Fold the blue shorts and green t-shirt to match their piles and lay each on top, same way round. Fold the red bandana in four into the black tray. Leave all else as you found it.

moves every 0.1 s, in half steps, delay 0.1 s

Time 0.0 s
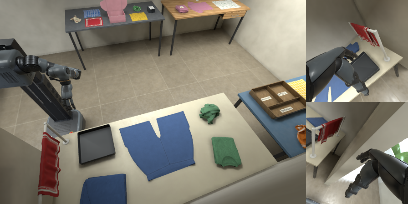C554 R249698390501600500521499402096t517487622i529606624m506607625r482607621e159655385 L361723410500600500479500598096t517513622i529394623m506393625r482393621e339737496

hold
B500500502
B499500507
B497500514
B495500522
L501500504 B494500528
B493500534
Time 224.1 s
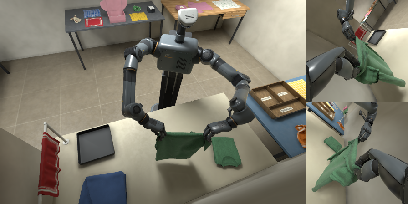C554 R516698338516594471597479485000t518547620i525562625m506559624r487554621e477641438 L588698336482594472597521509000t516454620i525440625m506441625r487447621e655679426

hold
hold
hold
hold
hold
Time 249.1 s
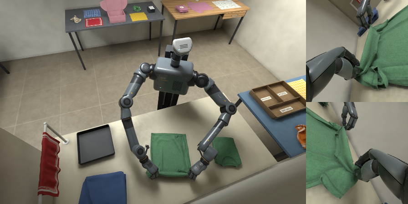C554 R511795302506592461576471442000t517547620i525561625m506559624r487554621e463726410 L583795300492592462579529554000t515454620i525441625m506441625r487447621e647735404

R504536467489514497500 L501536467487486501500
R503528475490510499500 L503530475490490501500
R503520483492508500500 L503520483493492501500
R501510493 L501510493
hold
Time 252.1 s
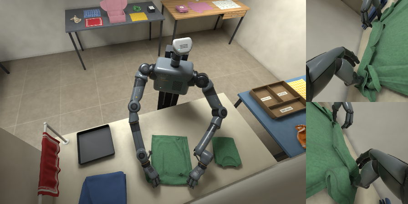C554 R512803295502588453569464437042t517517623i526576625m506576624r485576621e474737411 L583803293495588454572535559043t517483624i526424624m506423625r485424621e640745406

R497474500503504497500 L503474500501496501500
R496460504504504499500 L506460503503496503500
R494452509506506497500 L507452507504494504500
R492452511507510496500 L510450510504490504500
R490454513508512494500 L511452511507488504500
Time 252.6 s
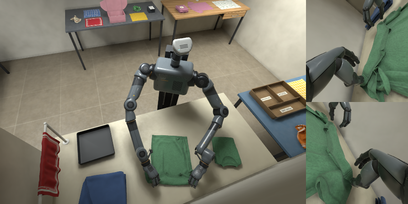C554 R511794296502590456565465432042t517517623i526576625m506576624r485576621e463727410 L585794294495589456568535564042t517482623i526424624m506424625r485424621e643745409

R487456516508514494500 L513454515509486506500
R486458520508516494500 L516458518509484506500
R482458524508516494500 L517458523509484506500
R479462527508516494500 L519460524509486506500
R483472523507512496500 L517472523507488504500
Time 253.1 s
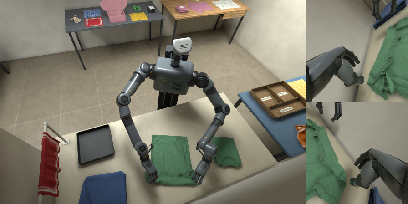C554 R507782301502593462553467422042t517518623i526576625m506576624r485576621e453710411 L589782299496592462557534575042t517483623i526424624m506424625r485424621e648744414

R489482517506508497500 L513482515506492503500
R494492509 L506492506
hold
R499500499500500500500
hold
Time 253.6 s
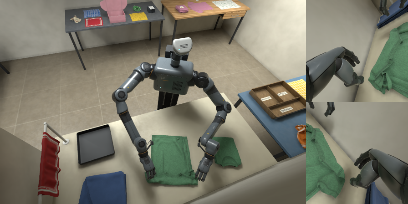C554 R505778304502594465548469418042t517518623i526576625m506576624r485576621e451706411 L591778302496594465552532579042t517483623i526424624m506424625r485424621e650743415

R501500504t500503500i500497500m500497500r500497500 L499500504t500498500i500503500m500503500r500503500
R503500517504502499500t500504500i500498500m500499500 L493500518503498500500t500496500i500502500m500501500
R504500533507506499500t501514498i499493499m500497499 L489500534507496501500t501486498i499507499m500504499
R506500551508508497500t500502500i500499500m500499500 L483500551510496501500t500499500i500501500m500501500
R509502562513508496500t500509498i500494499m500496499 L479502564511496503500t501491498i500506499m500504499
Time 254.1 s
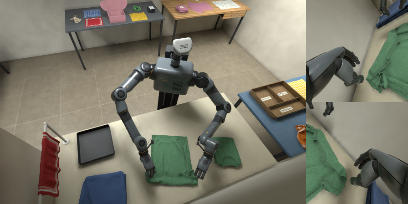C554 R506778309502595468545471416031t518525623i526571624m506574624r485573621e448702413 L589779307496595468551529581031t517475623i526428624m506426624r485427621e651745419

R507506566513508496500t499494501i500502501m500500501 L476504567514496503500t499506502i500498501m500500501
R509506565513510496500e487466513 L478506565514496503500t500504501
R507510564514510497500e489466511 L478508565514496503500e511502523
R507506561514510497500 L478510562514496503500e510500521
R509508562514508497500 L478510562514496503500t500501500
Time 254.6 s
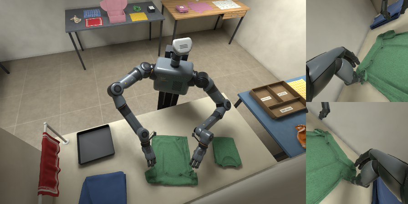C554 R508780328503598480536480409035t517521623i526573625m506573625r485573621e443694418 L583780326494598480546520586035t517479624i526427625m506427625r485427621e654746426

R507510564514510497500 L476510564513496501500
R507512566511514497500 L475510565511494500500
R509512568508516500500 L474510567508494497500
R507514572507516501500e487496513 L471514569508496497500
R509516576507516501500 L469516574508496497500
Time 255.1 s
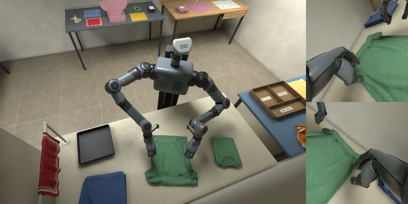C554 R510783346504599489524488404035t517521623i526573625m506573625r485573621e439693422 L576784344495599489542512590036t517479624i526427625m506427625r485427621e654750433

R509518573509518503500 L468518572506496497500
R509522571509518503500 L466522568506496497500
R507526566507516501500 L469526562508496497500
R506528559508516500500e506518497 L475528557508496497500
R506530551508518500500 L478530548507496496500
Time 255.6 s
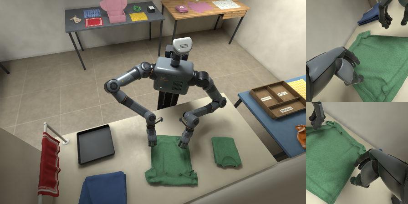C554 R512790366501600495507495400035t517521623i526573625m506573625r485573621e437697423 L567790363498600496538505592036t517479624i526427625m506427625r485427621e650756440

R504536541507516501500 L483536540506496497500
R503546528506510503500 L487548530504498499500
R502554518 L492554520
R500550511e511532491 L496548513
R500536506 L499536507
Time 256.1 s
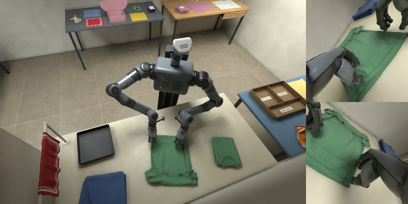C554 R513802375500600500497500400035t517521623i526573625m506573625r485573621e440706421 L564802372500600499536500593036t517479624i526427625m506427625r485427621e647759446

R500518503 L500518503
hold
hold
L500500500
R500500500
R500502500
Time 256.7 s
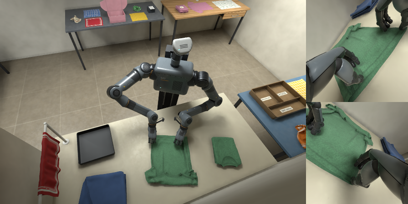C554 R513805375500600500498500400035t517521623i526573625m506573625r485573621e440708421 L564806373500600499536500593036t517479624i526427625m506427625r485427621e647760447

R500504500
R500504500
R500504500
R500504500
R500504500
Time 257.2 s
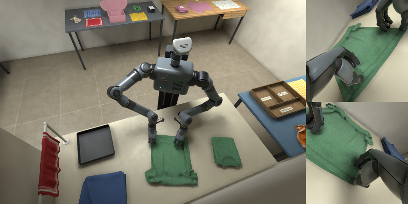C554 R513806375500600500498500400035t517521623i526572625m506573625r485573621e440708421 L564806373500600499536500593036t517479624i526427625m506427625r485427621e647760447

hold
hold
L508500500500498500500
Ri500501500 L517500500500496500500
L524500498501494501500
L530500498501492501500
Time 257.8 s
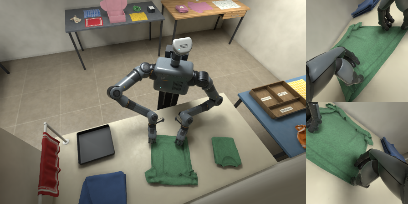C554 R513806375500600500498500400036t517520623i526572625m506573625r485573621e440708421 L567806373500600500534500594036t517479624i526427625m506427625r485427621e649759448

L533500498500490500500e518486513
Ri500501500 L534500500500490500500
L534502500501490499500
Ri500502500 L533502498501490499500
R500504500t501500501 L533500498500490500500
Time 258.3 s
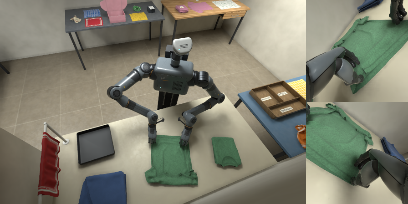C554 R513806375500600500498500400036t517520623i526573625m506573625r485573621e440709421 L576806373500600500525500597036t517479624i526427625m506427625r485427621e653755453

L534500497500488500500
L534500500500488500500
Rt501500500i500501500 L533500498500488500500
L533500498500486500500
L533502498501486499500
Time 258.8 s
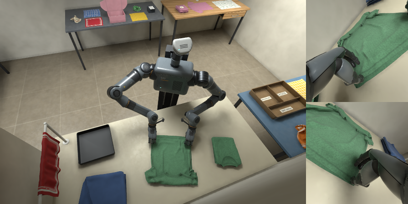C554 R513806375500600500498500400036t517521624i526573624m506573625r485573621e440708421 L585805372499600500515500599036t517479624i526427625m506427625r485427621e655753457

L533502498501488499500
L533502498500488500500
L527500498500490500500
Rt501500499 L517500500499494499500
L508500500499496499500
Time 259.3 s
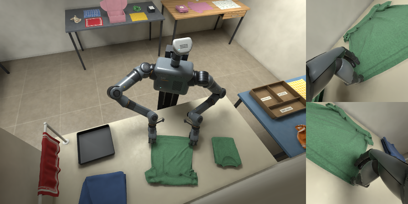C554 R513806375500600500498500400036t517521624i526573624m506573625r485573621e440708421 L593806372500600500503500600036t517479624i526427625m506427625r485427621e656751462

hold
Ri500500501
hold
Rt500502500i500499500m500499500r500496500
R499506501t500506499i500497499m500497499r501494500 L499502499
L499506499
Rt500504500m500498500 L500506500
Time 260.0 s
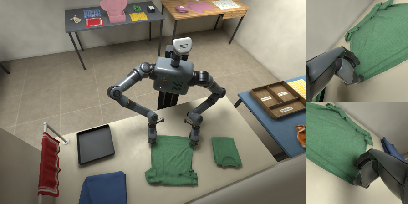C554 R513806375500600500498500400032t518523623i526572624m506571624r485569621e440709421 L593806372500600500503500600036t517479624i526427625m506427625r485427621e656751463

R499506501t500500501 L500506500
Ri500500501 L500506500
R500508503r500498500 L500508500
Rt499499500m500499500 L500508500
Lt500497500i500502500m500502500r500502500
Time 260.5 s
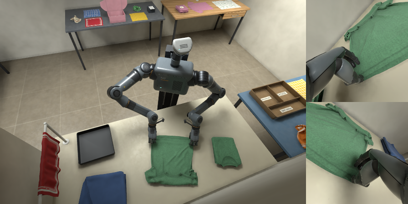C554 R513806375500600499498499400028t518525623i526570625m506570624r486566621e440709421 L593807372500600499503501600036t517480624i526427625m506427625r485427621e656752463

R499508501r500500501 L500508500503500500500t500493499i500504499r501507500
Rt500498501r500503501 Lt501486497i499508498m500504499
Rm500501500r500505500 Lt501482496i499510498m500505499
Rt500501500i500498500m500498500r500502500 Lt501484496i499510498m500505499r500503500
Rt500506499i500496499r500496500 Lt501484495i499510498m500506499r500503500
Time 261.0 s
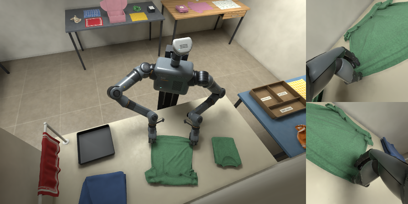C554 R513806375500600499498499400028t517525623i526570625m506570624r485569621e440709421 L593807372500600500503500600015t518465621i525435623m506432623r486434621e656752463

Rt501514497i499492498m500496499 L501506501t501492498r500504500
R499506501t501517496i499490498m500495499 L500506500t500500501i500503500m500503500r500504500
R499506501t501511497i499493499r500498500 L500506500t500505502i500501500m500501501r500504500
Rt500503500i500497500r500497500 L501508501t499506502i500499501r500503500
R500506503t500497502r500497500 Lt499506502r500503500
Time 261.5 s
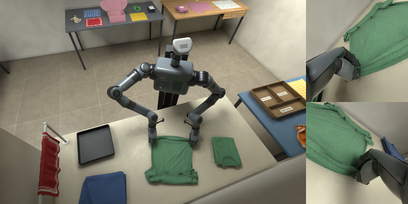C554 R513807375500600500498500400005t518540620i525561623m506564623r486564621e440709421 L593808372500600500503500600004t518460620i525441622m506438623r486439621e655752463

Rt499494502i500501501m500500501r500497500 Lt499506502i500498501
Rr500497500 Lt500505502i500497501m500499501
R499508501t499495501i500501501 Lt500504501
L501508501t500503501
Rt500496502i500502501r500501500 Lt500503501i500496502m500498502r500499500
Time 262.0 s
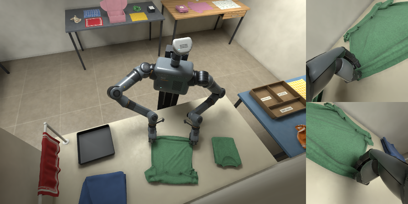C554 R513807375500600499498499400011t517535622i525561624m506563624r486559621e440709421 L593808372500600500503500600012t517467622i525440623m506437623r486441621e655752463

Rt500496502m500499501r500504500 Li500497502m500500502r500496500
Rt500500501i500501500m500500501r500499500 L501508501t500498500i500498501m500499501r500499500
R500508500t500506498i500497499m500498499 L501508501t501491498i500502500m500501500r500501500
Rt500507498i500496499m500498499r500496500 Lt501489497i500503499m500502499r500503500
Rt501507498m500498499 Lt501490497i500504499
R499506501t501511496i499494498m500496499 Lt501487495i499507497m500504499
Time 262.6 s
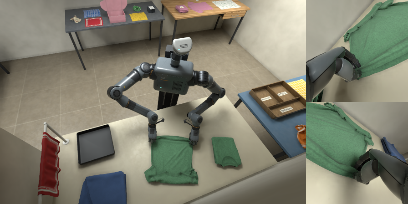C554 R513807375500600500498500400004t517539621i525559623m506561623r486558621e440709421 L593807372500600500503500600003t518460621i525442623m506439623r486441621e655752463

Rt502518492i499489496m500494498 Lt502484494i499509497m500505499r500501500
Rt504527486i499483493m500491497 Lt504474486i499515493m500508497
R500508503r500499500 Lt504473486i499516493r500501500
Lt504474486m500508497r500502500
Rt504524488i499484494m500492497r500498500 Lt503476488i499516494m500507498
R499508501t504521489i499485494m500493497 L500508500t503478489i499515494
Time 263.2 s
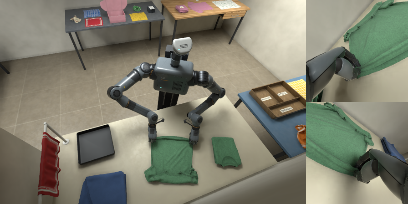C554 R513807375500600499498499400000t516543620i525558623m506559623r487556621e440709421 L593807372500600500503500600000t518457621i525442623m506441623r487444621e655752463

Rt505524487i499483493m500491497r500498500 Lt504475487i499517493m500508497r500501500
Rt505528485i498480492m500490496 Lt504471484i498520492m500509496r500501500
Rt505528484 Lm500510496
Rt506529484m500490496 Lt505470483i498520491r500501500
Ri498479491m500489496r500499500 L503508500t505470483i498521491r500501500
R499508501 Lm500510496
Rt506530483m500489495r500498500 Lr500501500
Ri498479490m500489495 Lt505469483r500501500
Lt505469482i498521490
Li498522490r500501500
Lt505469482m500510495r500501500
R499506501500500500500m500488495 L501504499
R499492499494502500500 L501490499494500500500
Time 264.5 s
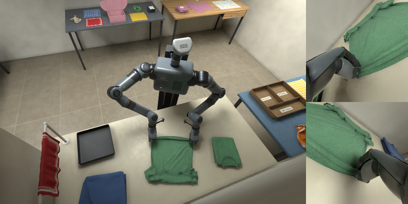C554 R513806375500600499498499400000t516543621i524557624m506558624r487553621e440709421 L593807372499600500503500600000t517457621i524442624m506443624r487447621e656752463

R499474496489502500500t506531483 L501472496486500500500
R497454492480500500500 L500450494479500499500
R497442486476500502500i498478490r500499500e489486511 L500438492475500500500
R497442477477500503500t506531482e493478504 L500438483477500500500
R498444470482500502500e493476504 L500442475482500499500
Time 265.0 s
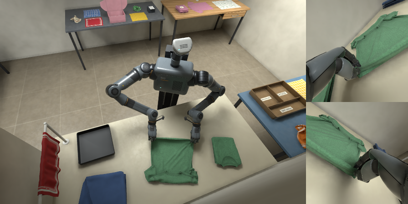C554 R512794371499598481497481402000t516544621i524557624m506558624r487552621e437706424 L593794369499598481503519598000t517456621i525442624m506443623r487447621e656750468

R498448462483500500500t506532482i498477489m500487494e497480503 L501446465484498499500
R497450458484500502500r500499500e497478500 L500448460484500502500
R497450455486500500500e500480500 L498450456484500502500e503508472
R498450453486500500500e499482499 L498450453486500500500
R498450448483500500500e503484497 L498450448483500500500m500511495
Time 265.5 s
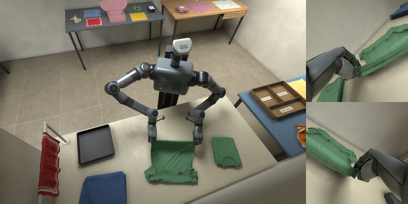C554 R512779359499594467497467406000t516544621i524557625m506558625r487551621e437700424 L593779357499594467503533594000t517456621i525442624m506443623r487447621e656751461

R500456446483500500500e507486493 L500456443483500500500
R498452442483500500500 L498452442484500502500
R498454442484500502500 L498454442486500500500
R498454442484500502500 L500454441483500500500t506469482
R498454442483500500500e510488490 L497454441483500500500
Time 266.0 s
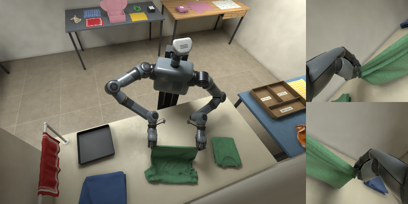C554 R511766343498588453497453412000t516544621i524557625m506558625r487551621e438697422 L593766341499588453502547588000t517456621i525442625m506443624r487447621e654754449

R500454443484500499500 L497456443483500500500r500501500
R500454443486500500500 L498456445484500502500e493498456
R500454446486500500500 L500454446486500500500i498524489m500511495
R498454448486500500500 L498452448489500500500
R497454449489500500500e508486491 L498452448489500500500
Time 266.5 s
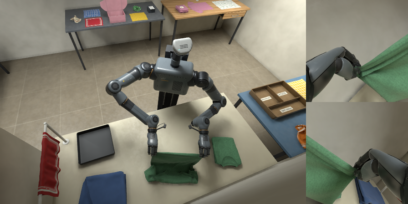C554 R511753327498581442497442419000t516544621i524557625m506558625r487551621e441694419 L592753325499581442502558581000t517455621i525441625m506443624r487448621e651754436

R498454448490500501500e515484487 L498454448489500500500
R498454448490500501500e515488487 L498454448489500500500
R498454448489500500500e514490489 L498454448492500500500
R498454448490500499500 L498454448492500500500
R498454448492500500500 L498454448489500500500
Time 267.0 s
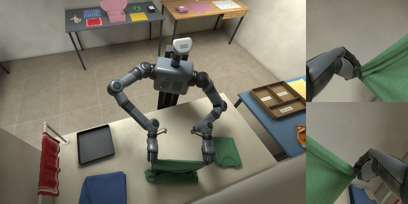C554 R511741313498576435497435424000t516544621i524557625m506558625r487551621e444691417 L592741311499576436502564576000t517455621i525441625m506443624r487448621e649752426

R497452446490500501500 L497454446489502500500
R500456446489500500500 L498454448489502500500
R498456445489500500500e521496484 L498454448490500501500
R497456446490500501500e525490483 L497456446490500501500
R497454446490500501500 L497456446489500500500
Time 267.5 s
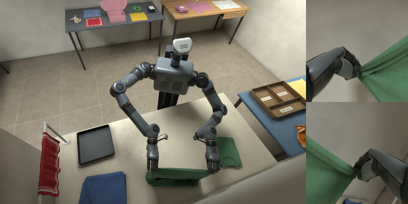C554 R510727296497569428498428431000t516545621i524557625m506558625r487551621e451689412 L591727294498569428502572569000t517455621i525441625m506443624r487448621e642748411

R498456448490498499500 L498456448490500499500e481478462
R498466459493498499500 L498466459492500500500e486480469
R498476473494500500500 L500476475
R500488489 L500488489497500500500
hold
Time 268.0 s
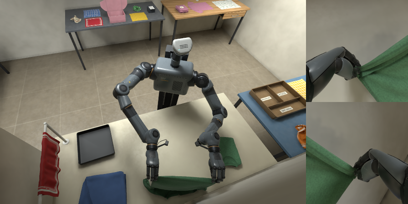C554 R510719286498565424498424435000t515545621i524557625m506558625r487551621e456690408 L591719284498565424502576565000t517455621i525441625m506443624r487448621e639743404

hold
R500500500
R500500500
hold
hold
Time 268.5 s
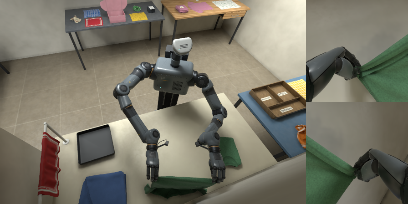C554 R510719286498565424498424435000t515545621i524557625m506558625r487551621e456690408 L591719284498565424502576565000t517455621i525441625m506443624r487448621e639744404

R500494500 L499494501
R500484500e500484500 L499484501e500486500
R499468501e500468500 L500468500e500470500
R500456503e499458501 L501454501e500460500
R500450503e500456500 L500450503e500456497
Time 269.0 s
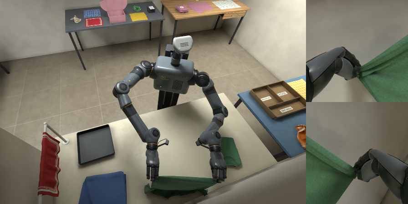C554 R510713286498565424498424435000t515545621i524557625m506558625r487551621e456684409 L591712284498565424502576565000t517455621i525441625m506443624r487448621e639738404

R501450501e500458500 L500452503e501456499
R500458500e500460500 L500458500e500460500
R500464500e500460500 L501462499e500462500
R500464500e500462500 L500464500e500462500
R499462501e500462500 L500462500e500462500
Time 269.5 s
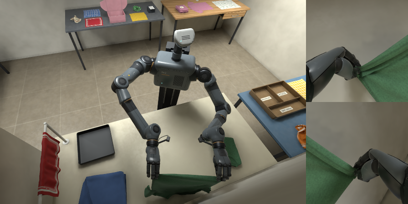C554 R510701286498565424498424435000t515545621i524557625m506558625r487551621e456672409 L591701284498565424502576565000t517455621i525441625m506443624r487448621e639726403

R499458501e500462500 L500460503e500462500
R500460500e500462500 L500462503e500462500
R500466500e501464499 L500466500e500464503
R500478500e501470499 L500478500e499470504
hold
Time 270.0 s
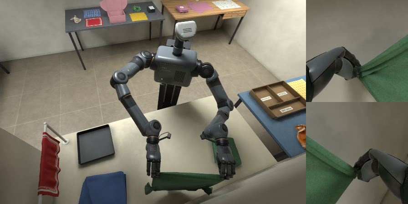C554 R510691286498565424498424435000t515545621i524557625m506558625r487551621e456662408 L591691284498565424502576565000t517455621i525441625m506443624r487448621e639717404

hold
hold
hold
hold
hold
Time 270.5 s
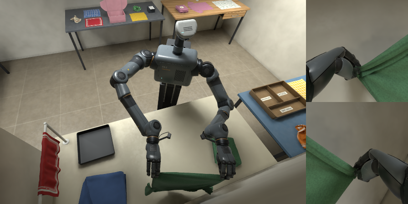C554 R510692286498565424498424435000t515545621i524557625m506558625r487551621e456662408 L591692284498565424502576565000t517455621i525441625m506443624r487448621e639716404

R500498503
hold
hold
hold
R501512507 L501512507
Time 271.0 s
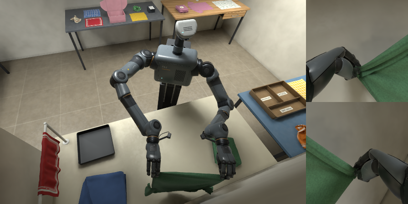C554 R510692286498565424498424435000t515545621i524557625m506558625r487551621e456662408 L591691284498565424502576565000t517455621i525441625m506443624r487448621e639716404

R502526516 L500528514499500501500
R503540523497500500500 L500542523
R503548528 L500548528
R502552533e489518506 L500550531
R502548535501500499500 L500548534
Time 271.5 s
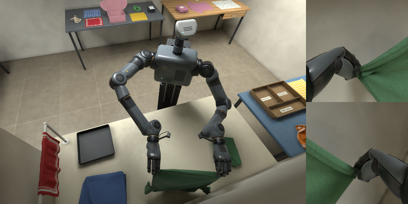C554 R511703293498564423498423436000t515545621i524557625m506558625r487551621e453668410 L591703290498564424502576564000t517455621i525441625m506443624r487448621e639724412

R502546538503500500500 L503546537501500501500
R503546540 L503546540503500500500e510518541
R502546541503500500500 L502546541503500500500e510516541
R502544541 L500544542503500500500
R502544544503500500500 L500542542
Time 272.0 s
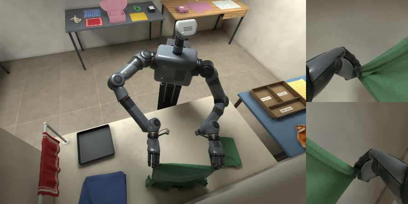C554 R511716304498566425498425434000t515545621i524557625m506558625r487551621e449672412 L591716301498566425502575566000t517455621i525441625m506443624r487448621e641730424

R502542547503500500500e487510510 L502542544503500500500
R500542545503500500500e487508513 L502542547
R500540545503500500500e489514509 L502540547503500500500
R500540548503500500500e489516511 L502540547
R500540548503500500500e489516511 L502540547503500500500e500508554
